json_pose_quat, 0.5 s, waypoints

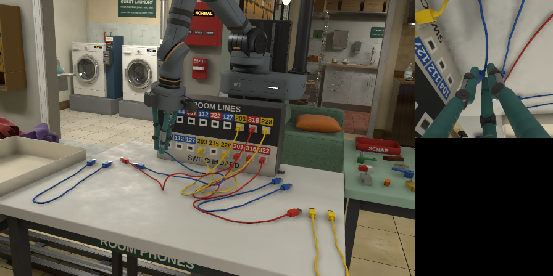R 456 -177 70, -11 -16 -98, 85 50 -18, 19. Base. Camera 1434 292 396, -92 -30 -26, -32 94 5
{"arm": {"position": [0.456, -0.177, 0.070], "rotation": [0.010, -0.490, -0.866, 0.096], "gripper": 0.019}, "base": [0.000, 0.000, 0.000]}

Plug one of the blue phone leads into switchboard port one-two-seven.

{"arm": {"position": [0.449, -0.148, 0.092], "rotation": [0.037, -0.695, -0.712, 0.091], "gripper": 0.010}}
